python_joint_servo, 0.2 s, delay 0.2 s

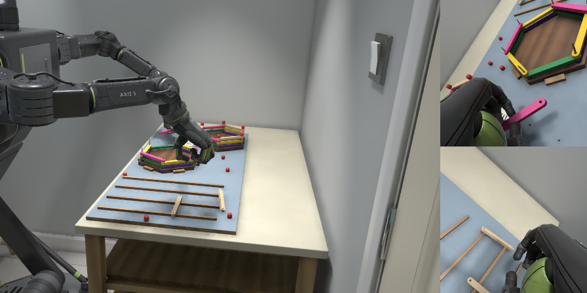R joints 85 35 -87 84 71 -64 43, 592 -135 141, -15 6 -99, 97 18 -13, 9, tips 18 30 106, 18 64 108, 7 44 74, -10 40 66, -22 39 60. L joints 96 84 -119 106 100 -33 -26, 422 371 60, 0 0 -100, -78 62 0, 2, tips 18 -34 106, 18 -58 108, 6 -44 66, -10 -42 59, -22 -41 53. Torso joints 432. Base. Camera 760 -1135 557, -9 94 -34, 99 11 5
right.servo_j([1.491, 0.619, -1.524, 1.459, 1.234, -1.115, 0.754])
right.gripper.move(0.009)
right.move_thumb(0.018, 0.030, 0.106)
right.move_index(0.018, 0.064, 0.108)
right.move_middle(0.007, 0.044, 0.074)
right.move_ring(-0.010, 0.040, 0.066)
right.move_little(-0.022, 0.039, 0.060)
left.servo_j([1.678, 1.472, -2.070, 1.856, 1.748, -0.582, -0.456])
left.gripper.move(0.002)
left.move_thumb(0.018, -0.034, 0.106)
left.move_index(0.018, -0.058, 0.108)
left.move_middle(0.006, -0.044, 0.066)
left.move_ring(-0.010, -0.042, 0.059)
left.move_little(-0.022, -0.041, 0.053)
torso.move(0.432)
base.move(0.000, 0.000, 0.000)

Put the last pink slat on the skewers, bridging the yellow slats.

right.servo_j([1.491, 0.618, -1.525, 1.459, 1.233, -1.115, 0.755])
right.move_little(-0.021, 0.039, 0.060)
left.servo_j([1.694, 1.363, -1.989, 1.959, 1.782, -0.690, -0.497])
left.gripper.move(0.000)
left.move_thumb(0.018, -0.035, 0.106)
left.move_index(0.019, -0.055, 0.106)
left.move_middle(0.006, -0.044, 0.067)
left.move_little(-0.021, -0.041, 0.054)
